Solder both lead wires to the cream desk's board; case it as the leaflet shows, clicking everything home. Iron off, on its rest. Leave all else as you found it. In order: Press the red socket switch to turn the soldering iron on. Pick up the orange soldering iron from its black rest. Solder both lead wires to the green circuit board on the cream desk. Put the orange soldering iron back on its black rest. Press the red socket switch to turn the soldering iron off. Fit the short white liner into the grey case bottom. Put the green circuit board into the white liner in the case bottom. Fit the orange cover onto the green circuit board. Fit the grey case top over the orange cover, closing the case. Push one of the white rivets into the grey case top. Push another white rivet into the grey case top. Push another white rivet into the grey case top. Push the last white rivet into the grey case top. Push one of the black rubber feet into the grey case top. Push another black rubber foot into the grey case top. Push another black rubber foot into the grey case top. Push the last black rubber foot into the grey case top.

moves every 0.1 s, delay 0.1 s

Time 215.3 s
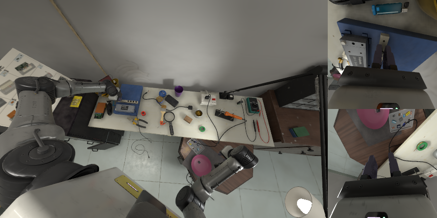C568 R589681247500600500439500579030e531662197 L410702352500600500510500599008e374598308 E532568

L497485492
L495493486
L493498479
L492500477
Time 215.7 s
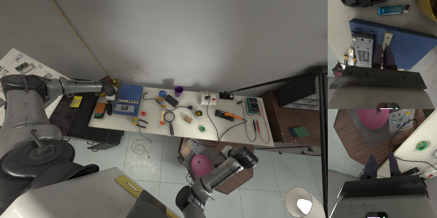C568 R589681247500600500439500579030e531662197 L408697348500600500510500599008e370593306 E532568

L493501482
L495502489
L498501495
hold
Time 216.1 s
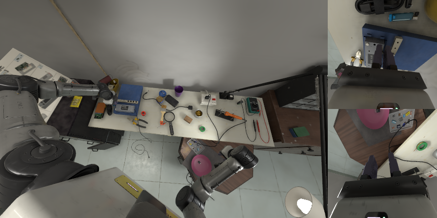C568 R589681247500600500439500579030e531662197 L405697341500600500510500599008e367590303 E532568

hold
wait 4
L500502500
L500504500
L500505500
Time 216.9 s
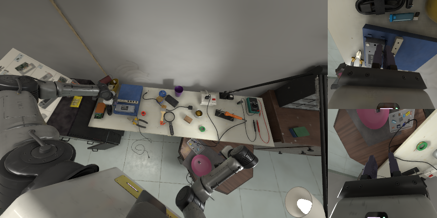C568 R589681247500600500439500579030e531662197 L406698341500600500510500599008e367590303 E532568

L500504500
hold
L500501500
hold
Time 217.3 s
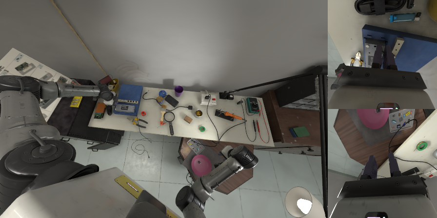C568 R589681247500600500439500579030e531662197 L406699341500600500510500599008e367591303 E532568

hold
L500504500
L500508500
L500511500
L500512500
